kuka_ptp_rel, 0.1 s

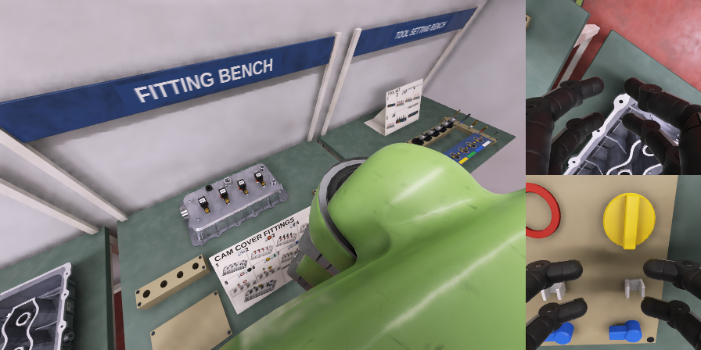R joints 77 -4 56 41 142 116 -18, 184 -636 52, 0 1 -100, 13 99 1, 46, tips 19 -31 131, 18 31 131, -18 31 131, -18 -31 131. L joints 76 -51 90 71 56 -143 -86, 152 490 167, 0 0 -100, -41 91 0, 16, tips 18 16 147, 18 -16 147, -18 -16 147, -18 17 147. Torso joints 847. Base. Head -38 52. Camera 91 -47 814, 49 -38 -78, -61 -79 0

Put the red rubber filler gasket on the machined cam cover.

R: PTP_REL {A1 2.16, A2 4.45, A3 -3.14, A4 -2.65, A5 1.00, A6 -1.94, A7 -1.16}
R: GRIP(45.8)
L: GRIP(16.7)
